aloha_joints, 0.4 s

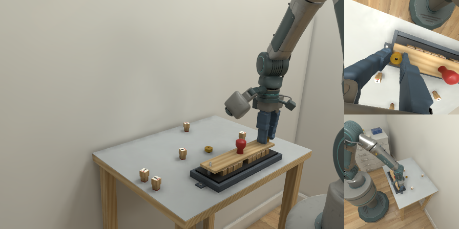R joints 39 25 118 0 38 -33, 394 -291 63, -1 1 -100, 10 99 1, 25. Torso joints 109. Camera -35 643 494, 63 -70 -34, -74 -67 2
[0.676, 0.437, 2.054, 0.004, 0.658, -0.576, 0.27, 0.109]

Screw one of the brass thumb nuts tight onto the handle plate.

[0.675, 0.456, 2.022, 0.004, 0.665, 0.339, 0.00, 0.109]
